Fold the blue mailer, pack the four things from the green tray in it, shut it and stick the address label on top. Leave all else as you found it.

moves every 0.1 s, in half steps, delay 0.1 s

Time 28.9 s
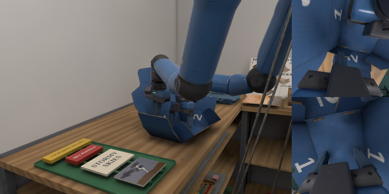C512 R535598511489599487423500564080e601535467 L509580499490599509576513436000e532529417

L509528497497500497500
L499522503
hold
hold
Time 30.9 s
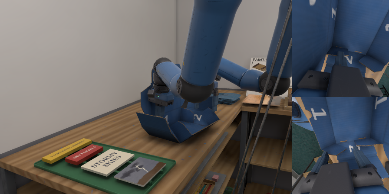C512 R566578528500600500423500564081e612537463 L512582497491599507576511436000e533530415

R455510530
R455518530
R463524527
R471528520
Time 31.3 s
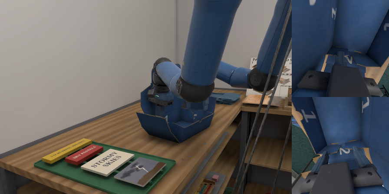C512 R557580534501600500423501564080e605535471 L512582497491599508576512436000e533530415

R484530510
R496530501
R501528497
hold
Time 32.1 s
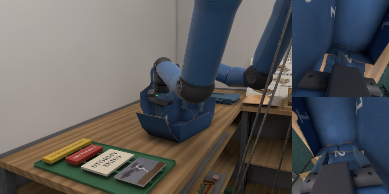C512 R554582537500600501423499564079e602534474 L512580496491599507576511436000e533530415

L508412491499496498510
L500410481501478497509
L492426469503460497518
L480458460508446497500
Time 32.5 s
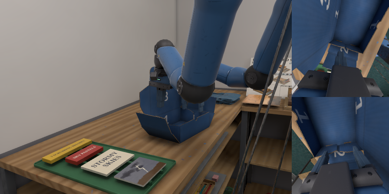C512 R554582537499600502423498564079e602534474 L513561491492599508585511449000e533530414

L473486458511438496528
L471502457511434494500
L471504457509434495520
L471504459509436495500
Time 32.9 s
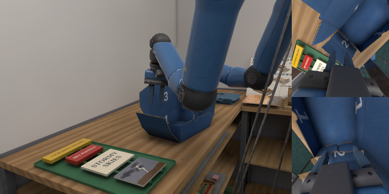C512 R554582537499600502423498564079e602534473 L507559482490599512599511490035e533533407

L471504459509436495511
L471504459508434493500
L471504459508434493510
L471504459508436493500
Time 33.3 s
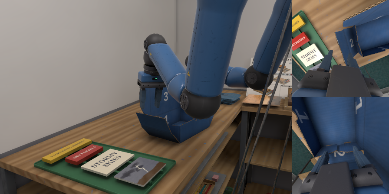C512 R554582537499600502423498564079e602534473 L501560472489598514592505540056e533536398

L472510461506438494504
L479536469500452494500
L485562480494468494500
L491560492494484496500
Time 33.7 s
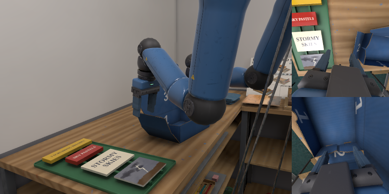C512 R554582537499600502424498564079e602534473 L496565464488599512568499573063e534537392

L498544501497494499500
L499524504
L499508504
hold
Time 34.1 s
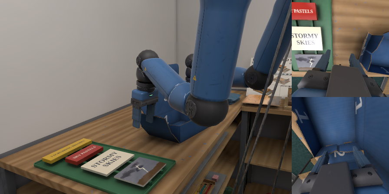C512 R554582537499600502424498564079e602534473 L495573463489599509564500577063e535538389

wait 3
L498502505
L498502507
hold
hold
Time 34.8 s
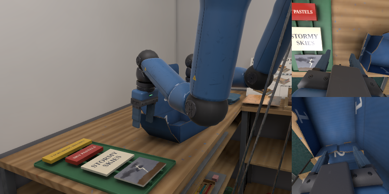C512 R554582537499600502424498564079e602534473 L495573464489599509564500577063e535538390

hold
L500492519500502500500
L505482534499504498500
L520476546501504496500
L531476555504502494500
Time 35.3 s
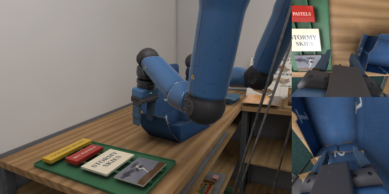C512 R554582537499600502424498564079e602534473 L496571467490599509565500576063e534537393

L539482559506500494500
L545490559508500493500
L550498559508500493500
L547506558508500493500
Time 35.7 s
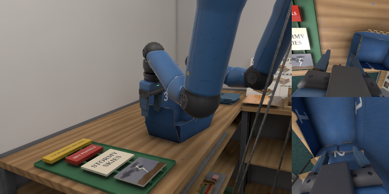C512 R554582537499600502424498564079e602534473 L506567480495599515566492575063e533535401

L541520553509500490500
L535530547511500490500
L531538540513500489500
L527544535513500489500
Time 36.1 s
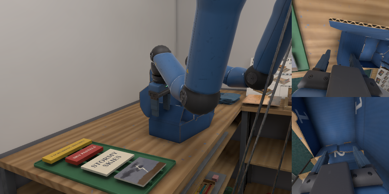C512 R554582537499600502424498564079e602534473 L514570490500598521565484574062e534535403

L521550531513500495500
L512554528515498506500
L494556521518494517500
L479554512522490528500
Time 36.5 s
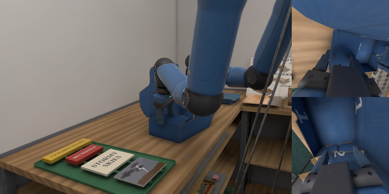C512 R554582537499600502424498565079e602534473 L519582496501594533564474572063e536536399

L466550501515490544500
L461542496504492554500
L469528496495496546500
L477518495489498531460
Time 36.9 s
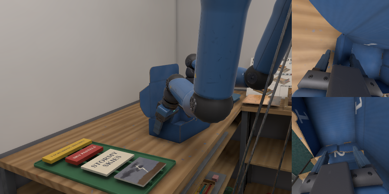C512 R554582537499600502424498565079e602534474 L513591496472587541566486574063e539537394

L487508498491500516460
L494504500496500506460
hold
L499502503500498500460
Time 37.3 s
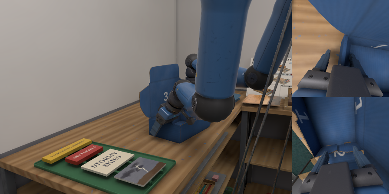C512 R554582537499600502424498565079e602534473 L510593495459584537567500575051e540537395

L496504499498498501462
hold
hold
L492508494494500502490
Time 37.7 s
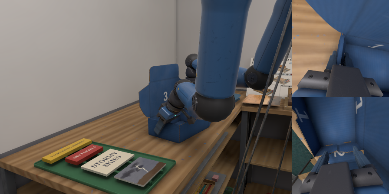C512 R554582536499600502423498564079e602534473 L511592496460583538566498575021e540537395

L496510499
L496516501
L496524501
L496534499
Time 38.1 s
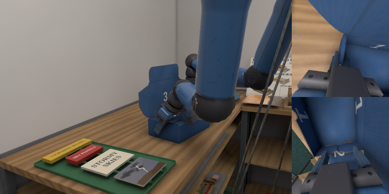C512 R554582536499600502423498564079e602534473 L510592495460583538566498575013e540537395

L497538499
L497540499
L498536501496500499496
hold
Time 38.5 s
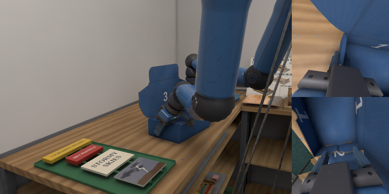C512 R554582536499600502423498564079e602534474 L510594496459583537566499575015e540537395

hold
hold
L496532501
hold
hold
L496536501
L496540501
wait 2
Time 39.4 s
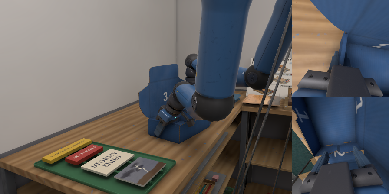C512 R554582536499600502423498564080e602534474 L511595495460584536566499575014e540537396

L496542501
L496544501
L496544501
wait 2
L494514502501500504510
L494490502501500504506
L494482502
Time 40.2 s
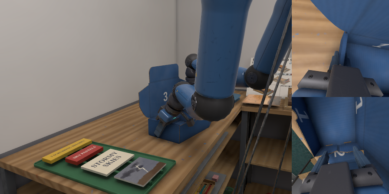C512 R554582536499600502423498564080e602534474 L511595495461585535566499575014e540537396

L494484502
R508528497497500497500
hold
hold
